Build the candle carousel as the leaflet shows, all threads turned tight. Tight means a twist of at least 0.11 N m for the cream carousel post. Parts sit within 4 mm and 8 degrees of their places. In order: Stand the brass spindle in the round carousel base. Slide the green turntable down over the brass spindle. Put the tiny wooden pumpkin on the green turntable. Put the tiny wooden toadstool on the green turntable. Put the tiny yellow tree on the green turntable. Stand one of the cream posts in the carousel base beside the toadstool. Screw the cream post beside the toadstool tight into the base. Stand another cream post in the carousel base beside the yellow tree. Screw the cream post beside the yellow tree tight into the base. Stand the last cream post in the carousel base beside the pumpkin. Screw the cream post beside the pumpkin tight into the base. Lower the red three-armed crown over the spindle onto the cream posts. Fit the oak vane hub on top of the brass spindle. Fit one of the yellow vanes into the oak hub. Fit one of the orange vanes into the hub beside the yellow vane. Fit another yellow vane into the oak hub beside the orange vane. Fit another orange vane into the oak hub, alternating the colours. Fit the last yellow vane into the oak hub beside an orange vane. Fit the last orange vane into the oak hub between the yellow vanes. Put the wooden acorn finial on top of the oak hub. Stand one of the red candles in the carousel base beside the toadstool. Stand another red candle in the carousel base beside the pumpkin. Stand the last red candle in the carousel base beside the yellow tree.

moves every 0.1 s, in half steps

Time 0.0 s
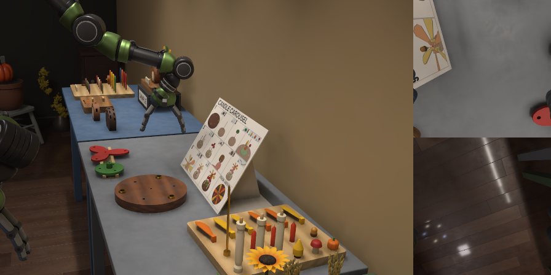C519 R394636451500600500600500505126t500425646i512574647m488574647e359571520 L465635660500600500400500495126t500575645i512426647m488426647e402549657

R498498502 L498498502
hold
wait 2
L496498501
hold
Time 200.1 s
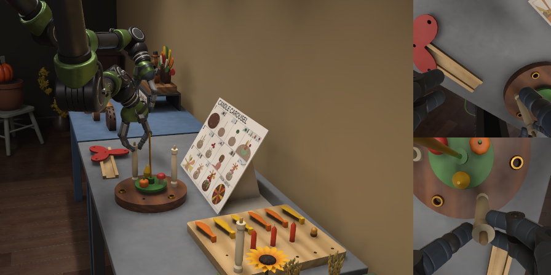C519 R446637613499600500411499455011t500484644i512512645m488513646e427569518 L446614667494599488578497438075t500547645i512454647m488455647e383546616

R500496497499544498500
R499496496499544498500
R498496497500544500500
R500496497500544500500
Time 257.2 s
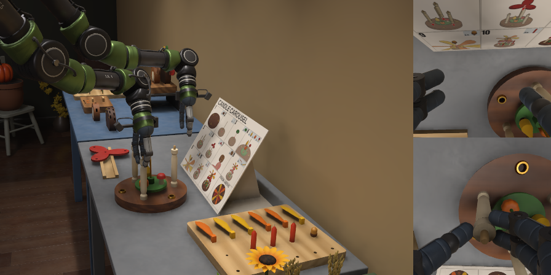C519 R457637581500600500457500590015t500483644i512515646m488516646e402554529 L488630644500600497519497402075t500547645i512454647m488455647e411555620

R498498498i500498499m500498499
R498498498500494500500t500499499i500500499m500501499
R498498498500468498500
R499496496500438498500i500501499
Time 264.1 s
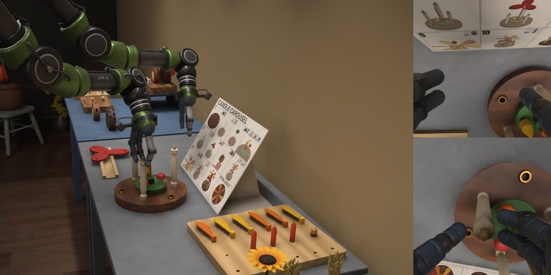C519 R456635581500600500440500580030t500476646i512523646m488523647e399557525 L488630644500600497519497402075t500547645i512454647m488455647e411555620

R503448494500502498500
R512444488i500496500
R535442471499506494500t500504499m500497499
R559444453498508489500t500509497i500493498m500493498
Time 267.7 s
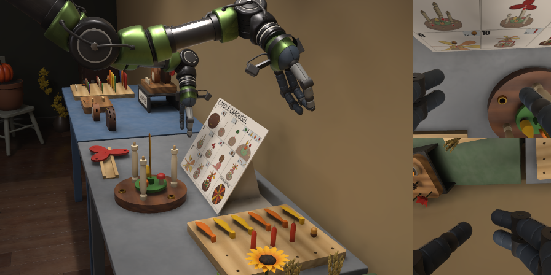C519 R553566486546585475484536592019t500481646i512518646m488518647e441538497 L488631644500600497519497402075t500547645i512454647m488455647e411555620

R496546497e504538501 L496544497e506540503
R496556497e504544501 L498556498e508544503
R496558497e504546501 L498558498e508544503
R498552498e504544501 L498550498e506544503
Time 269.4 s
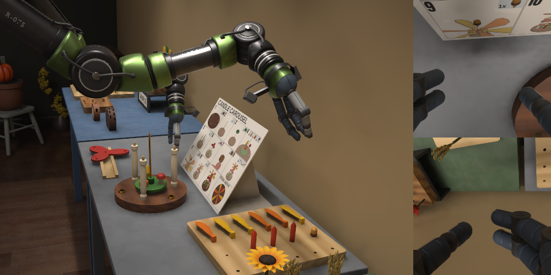C519 R553580486546585475484535592019t500481646i512518646m488518647e441553497 L474648654497600496516496401075t500547645i512454647m488455647e405572623

L394528565497500508500
L394528563497496506500
L394526565497494504500
L394526565500492502500
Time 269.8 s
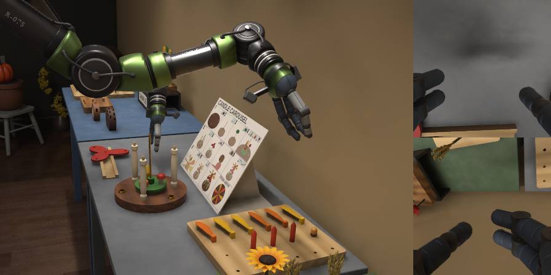C519 R553580486546585475484536592019t500481646i512518646m488518647e441553497 L455654666494600493518495402075t500547645i512454647m488455647e397574628

L393526567502490500500
L395524567504490499500
L395522567505490497500
L396518566507492495500
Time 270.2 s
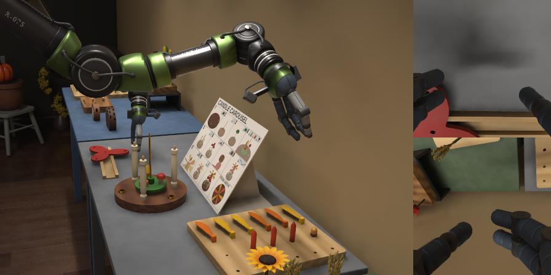C519 R553580486546585475484536592019t500481646i512518646m488518647e441553497 L437658679495600494524495403075t500547645i512454647m488455647e389576631

L398516564509494493500
L408516553509496493500
L424518542509498495500
L454512523
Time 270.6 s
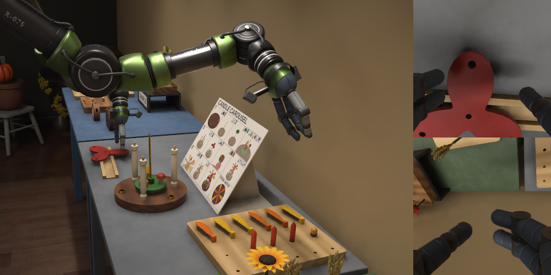C519 R553580486546585475484536592019t500481646i512518646m488518647e441553497 L420662689500600499527499404075t500547645i512454647m488455647e381577633

hold
L496500501
hold
hold
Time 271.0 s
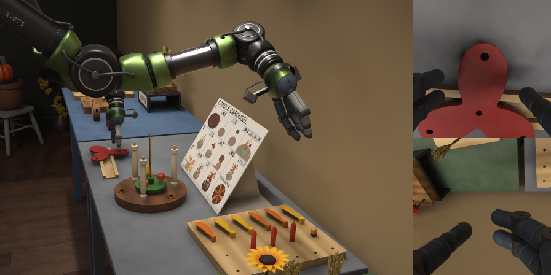C519 R553580486546585475484536592019t500481646i512518646m488518647e441553497 L418663691500600500527500404075t500547645i512454647m488455647e380577633

L498510498
L500522498
L501530496
L500528498
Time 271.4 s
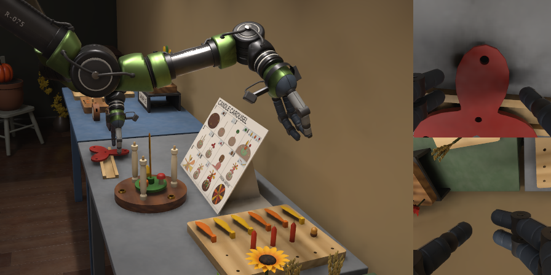C519 R553580486546585475484536592019t500481646i512518646m488518647e441553497 L418666691500600500527500404075t500547645i512454647m488455647e381576635

L498522498
L498516498
L498510498
hold
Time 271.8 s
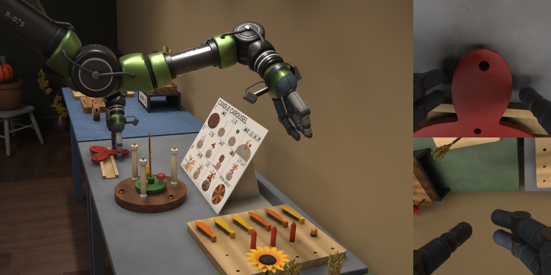C519 R553580486546585475484536592019t500481646i512518646m488518647e441553497 L418670691500600500527500404075t500547645i512454647m488455647e382574637

hold
Lt500496500i500504500m500504500
Lt500495500i500505500m500505500
Lt500495500m500505500
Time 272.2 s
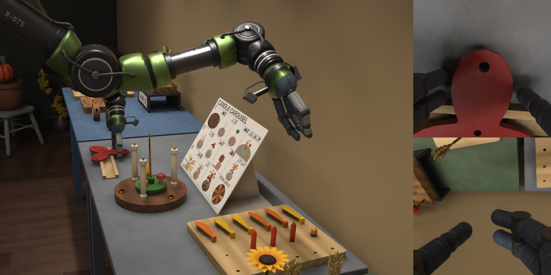C519 R553580486546585475484536592019t500481646i512518646m488518647e441553497 L418670691500600500527500404068t500543645i512457647m488458647e382574638

Lt500495500i500505500m500505500
Lt500495500i500505500m500505500
Lt500495500i500505500m500505500
Lt500495500i500505500m500505500
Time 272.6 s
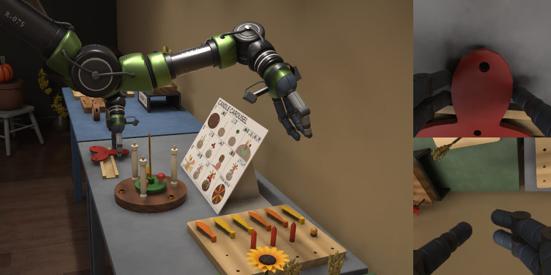C519 R553580486546585475484536592019t500481646i512518646m488518647e441553497 L418670691500600500527500404058t500538645i512463647m488463647e382574638

Lt500495500i500505500m500505500
Lt500499500i500505500m500501500
Lt500496500i500503500m500503500
Lt500490498i500507499m500507499
Lt500483496i500511498m500512498
Lt500482496i500513498m500513498
Li500514497m500515497
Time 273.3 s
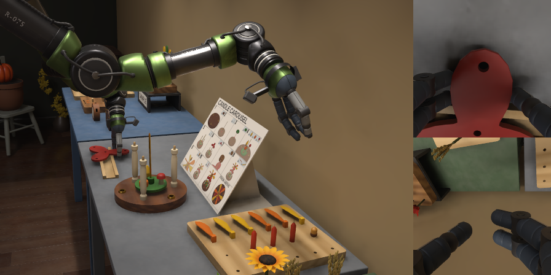C519 R553580486546585475484536592019t500481646i512518646m488518647e441553497 L418670691500600500527500404053t500535645i512464647m488465647e382574638

hold
hold
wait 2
L499496496
hold
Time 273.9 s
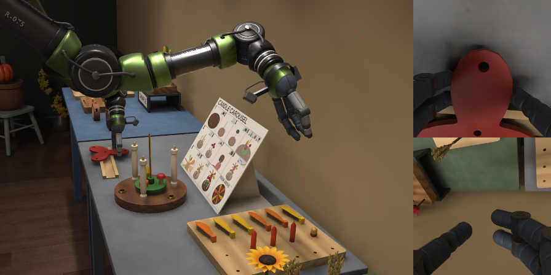C519 R553580486546585475484536592019t500481646i512518646m488518647e441553497 L418670691500600500527500404053t500535645i512465647m488465646e382574638

hold
hold
L498486498
L498476498
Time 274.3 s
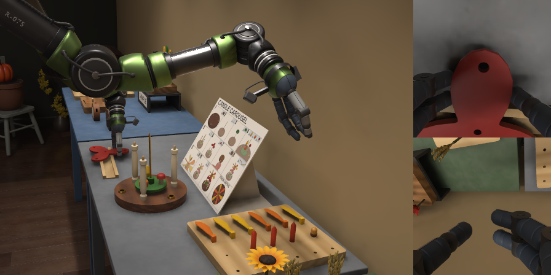C519 R553580486546585475484536592019t500481646i512518646m488518647e441553497 L418669691500600500527500404053t500535645i512465647m488465647e382574637

L501470492500498500500
L507468483500498502500
L520468467499496504500
L530466452501494506500
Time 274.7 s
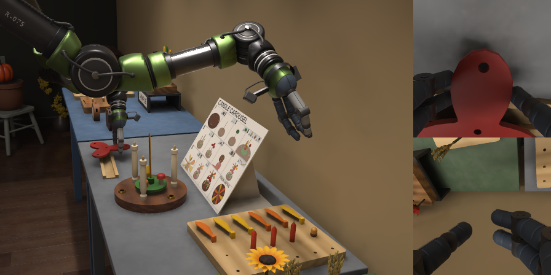C519 R553580486546585475484536592019t500481646i512518646m488518647e441553497 L421664687498600500529501404053t500535645i512465647m488465647e381577632

L544460432499488506500
L550454419499486506500
L555444412497484504500
L555438412496484499500
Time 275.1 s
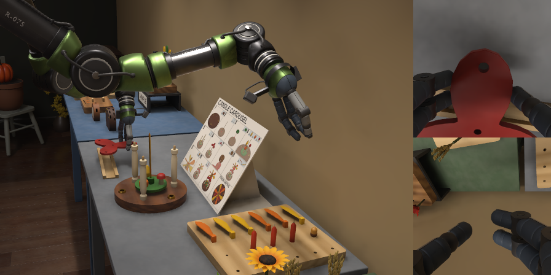C519 R553580486546585475484536592019t500481646i512518646m488518647e441553497 L430656673495600499537501407053t500535645i512465647m488465647e380582620

L553432414494486497500
L551430415495488495500
L549428417495490495500
L549426417493492493500
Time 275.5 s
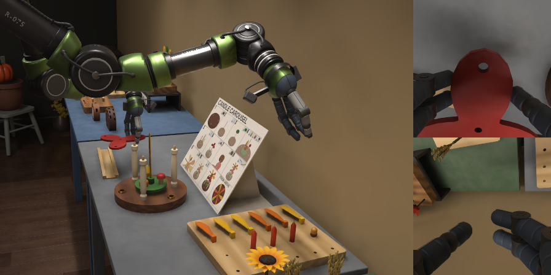C519 R553580486546585475484536592019t500481646i512518646m488518647e441553497 L440643658498600496544498410053t500535645i512465647m488465647e378585611

L546424419493496493500
L547424417493498495500
L547424417495500495500
L545428414497502495500
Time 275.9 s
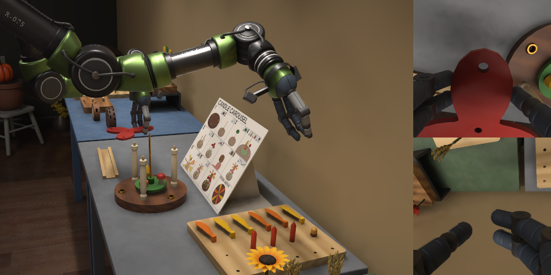C519 R553580486546585475484536592019t500481646i512518646m488518647e441553497 L449630644501600493545494411053t500535645i512465647m488465647e377587605

L545430412497504495500
L548434409498506498500
L550440407500508500500
L551446403502510500500
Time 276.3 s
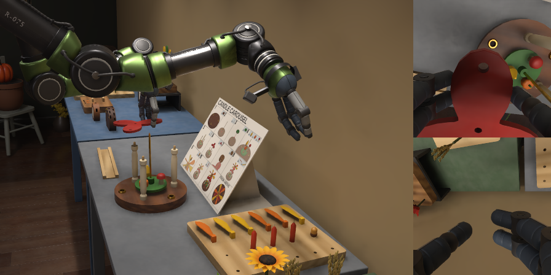C519 R553580486546585475484536592019t500481646i512518646m488518647e441553497 L458618627501600493541493409053t500535645i512465647m488465647e378587602

L551454401504510501500
L552462399504510501500
L549474405506510501500
L543488414506510501500
